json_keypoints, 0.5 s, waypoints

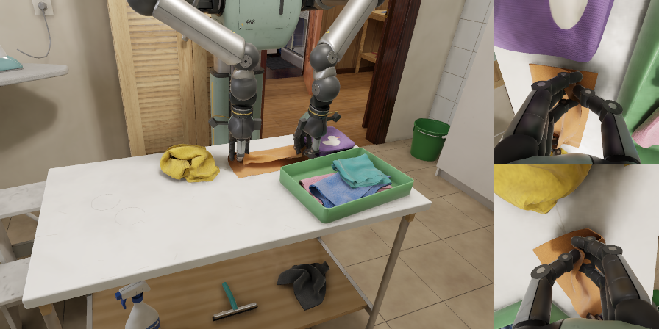R 447 -218 830, -7 0 -100, -94 33 7, 0, tips 0 -3 142, 23 1 144, 0 13 148, -23 1 144. L 495 -9 835, -23 -1 -97, 97 2 -23, 0, tips 0 3 142, 23 -1 144, 0 -13 149, -23 -1 144. Base. Camera 1327 -592 1374, -78 36 -51, 40 92 3
{"right": {"points": [455.9, -217.9, 949.5, 456.7, -221.3, 829.1, 437.9, -214.6, 830.5], "thumb": [0.0, -2.7, 142.4], "index": [23.0, 1.2, 143.7], "middle": [0.0, 13.4, 148.2], "ring": [-23.0, 1.5, 143.6]}, "left": {"points": [522.4, -7.9, 951.7, 504.9, -8.7, 832.5, 485.4, -9.1, 837.1], "thumb": [0.0, 2.9, 142.5], "index": [23.0, -0.9, 144.1], "middle": [0.0, -13.5, 149.1], "ring": [-23.0, -0.5, 143.5]}, "base": [0.0, 0.0, 0.000]}

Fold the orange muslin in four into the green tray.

{"right": {"points": [457.2, -220.3, 949.7, 463.4, -225.4, 829.1, 437.3, -215.1, 830.6], "thumb": [0.0, -16.9, 145.4], "index": [23.0, 12.7, 146.4], "middle": [0.0, 11.5, 146.0], "ring": [-23.0, 12.8, 146.3]}, "left": {"points": [525.0, -8.0, 952.1, 510.6, -8.7, 832.3, 485.0, -9.2, 838.2], "thumb": [0.0, 15.6, 145.2], "index": [23.0, -12.2, 146.4], "middle": [0.0, -11.0, 146.1], "ring": [-23.0, -12.2, 146.8]}, "base": [0.0, -0.1, 0.000]}
